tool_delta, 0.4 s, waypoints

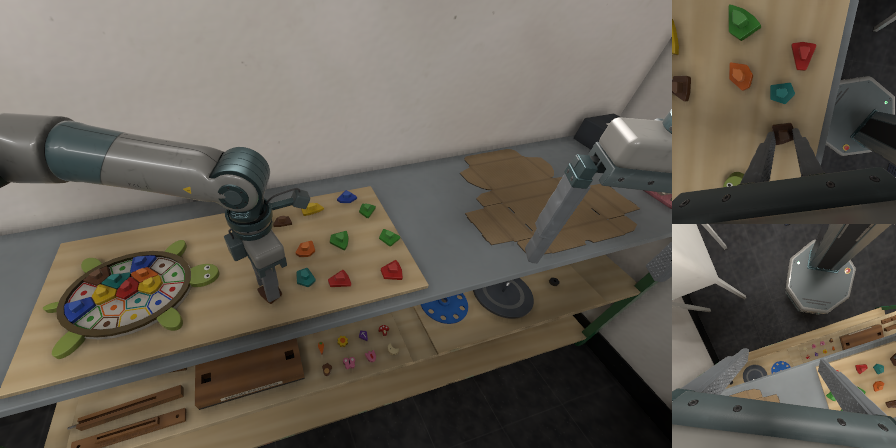R 314 306 247, 0 100 0, -98 0 20, 128. L -133 531 360, 0 100 0, 55 0 -84, 32. Base. Camera 568, 0 71 71, 100 0 0

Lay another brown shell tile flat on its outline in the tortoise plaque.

R500500500 L500500502500500500468 B500500500
